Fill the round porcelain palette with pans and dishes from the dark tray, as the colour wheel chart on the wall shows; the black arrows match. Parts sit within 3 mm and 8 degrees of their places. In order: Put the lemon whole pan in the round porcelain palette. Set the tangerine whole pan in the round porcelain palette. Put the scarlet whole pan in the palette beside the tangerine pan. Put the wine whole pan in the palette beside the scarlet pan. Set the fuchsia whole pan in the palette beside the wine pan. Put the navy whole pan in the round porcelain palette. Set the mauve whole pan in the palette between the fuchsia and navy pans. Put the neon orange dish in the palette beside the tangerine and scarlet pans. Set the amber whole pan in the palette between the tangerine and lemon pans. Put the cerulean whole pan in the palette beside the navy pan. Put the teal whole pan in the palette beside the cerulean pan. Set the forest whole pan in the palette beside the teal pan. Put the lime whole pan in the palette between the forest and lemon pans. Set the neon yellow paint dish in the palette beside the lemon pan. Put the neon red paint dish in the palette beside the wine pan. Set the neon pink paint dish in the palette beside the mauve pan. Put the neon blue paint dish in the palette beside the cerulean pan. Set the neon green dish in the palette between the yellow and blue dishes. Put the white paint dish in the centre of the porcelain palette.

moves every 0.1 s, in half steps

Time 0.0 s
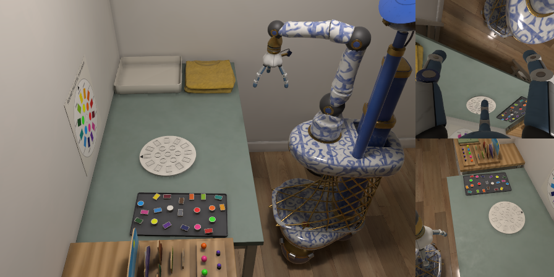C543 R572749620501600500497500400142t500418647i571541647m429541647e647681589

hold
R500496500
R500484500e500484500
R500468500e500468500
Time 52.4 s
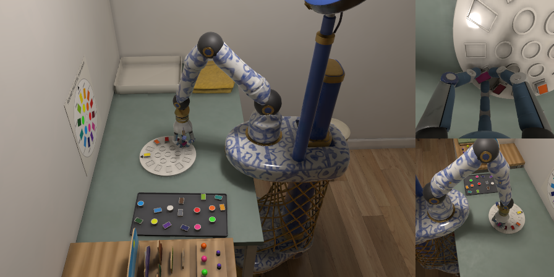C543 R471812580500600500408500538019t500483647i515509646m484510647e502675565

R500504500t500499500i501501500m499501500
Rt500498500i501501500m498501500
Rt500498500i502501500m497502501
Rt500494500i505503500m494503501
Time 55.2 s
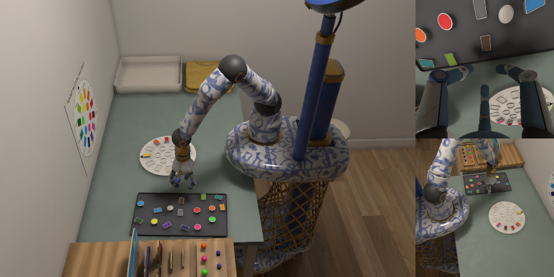C543 R476802506500600500425500567047t500469647i527516646m473516646e521672520

R509506387498514501500
R509508387498514501500
R508510388498514501500
R508512392500514500500
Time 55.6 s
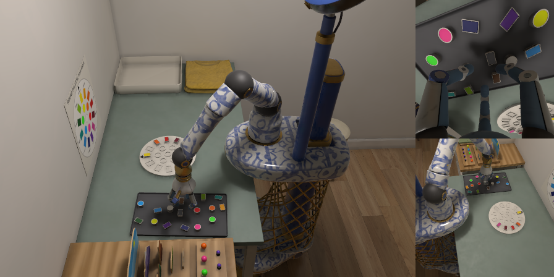C543 R477804482500600501433499574047t500469647i527516646m473516646e526679507

R508514404498514501500
R506516421498514501500
R504518447497512499500
R503518469
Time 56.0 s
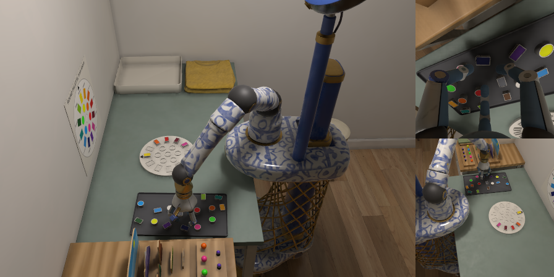C543 R478808468500600500440500580047t500469647i527516646m473516646e528687498

R501510486498502501500
hold
hold
hold
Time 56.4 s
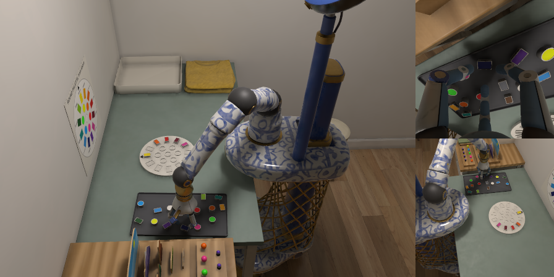C543 R478809466500600500440500580047t500469647i527516646m473516646e528689497

hold
R500514500500502500500
R499526498
R498528497500502500500
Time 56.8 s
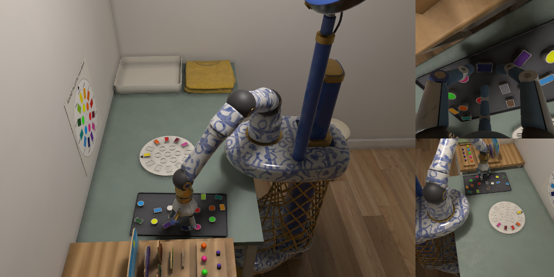C543 R478812466500600500441500581047t500469647i527516646m473516646e527690496

R497520499t500503500i498498500m502499500
R498512501t500505500i496497500m504498500
Rt500505500
R500502500t500505500i496498500m504498500
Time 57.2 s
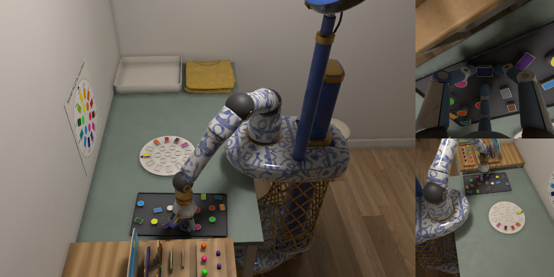C543 R478815466500600500441500581040t500473647i524514646m476514646e526692495

Rt500505500i496498500m504498500
Rt500505500i496498500m504498500
Rt500499500i501500500m504497500
Rm504497500
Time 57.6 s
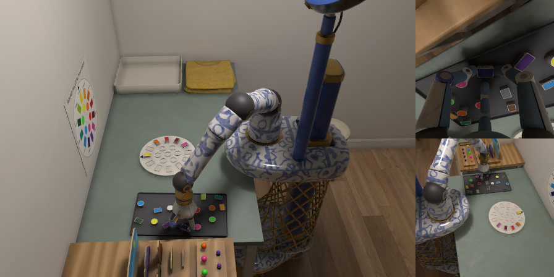C543 R478815466500600500441500581034t500475647i523514647m481511646e526692495

Rt500499499m504497500
Rm504498500
Rm504498500
Rm504498500
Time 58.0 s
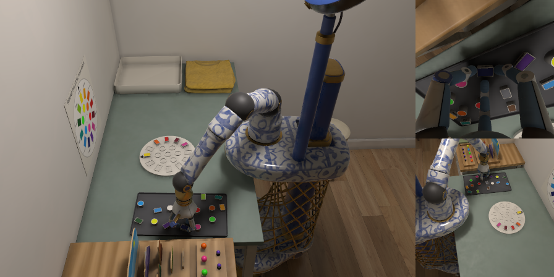C543 R478815466500600500441500581032t500474646i524514647m484509646e526692495

Rm504498500
Rm504498500
Rm504497500
Rm504497500
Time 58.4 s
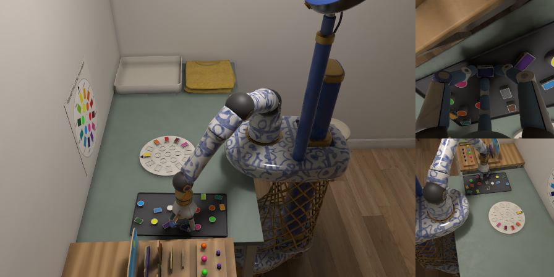C543 R478815466500600500441500581028t500474646i524514647m489506647e526692495

Rm504497500
Rm505498500
Rm505498500
Ri499499499m501499499
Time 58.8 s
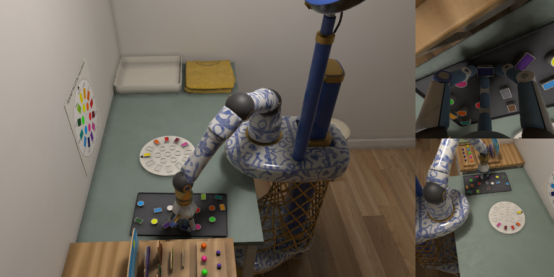C543 R478815466500600500441500581025t500474646i524514647m493504647e526692495

Rt500504499i494497498m504497497
Rt500503499i495497498m503498497
Rt500503499
Rt500503499i496497499m503499498
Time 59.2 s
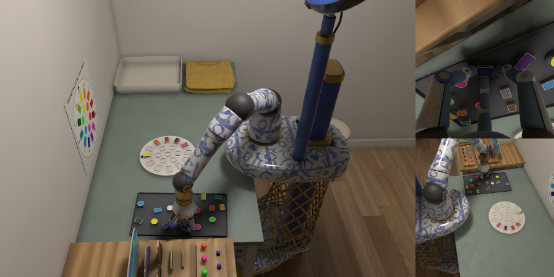C543 R478815466500600500441500581022t500475646i522513646m494503646e526692495

hold
R500490500
R501478502
R500464521t500504499i495497498
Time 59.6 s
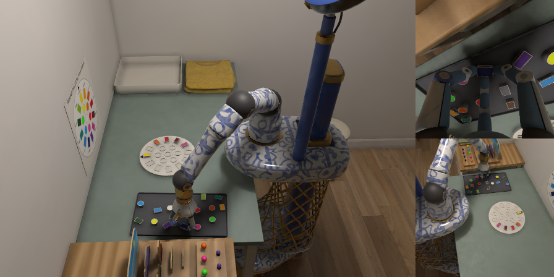C543 R478812466499600500441500581022t500475646i522513646m494503645e527691496

R499458542
R497462571i495496498m504498498
R498470593
R497478605502498499500
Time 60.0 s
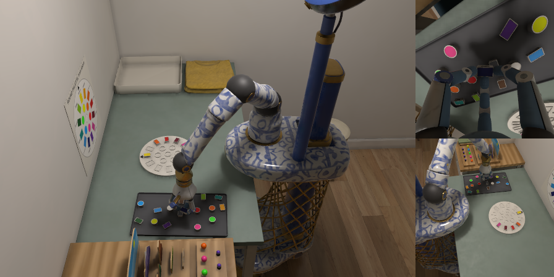C543 R478804482499600499441500581022t500476646i522513646m495503645e527681504

R497484608t500505499i494495498m505498498
R497490608t500505498
R496492610
R496492610
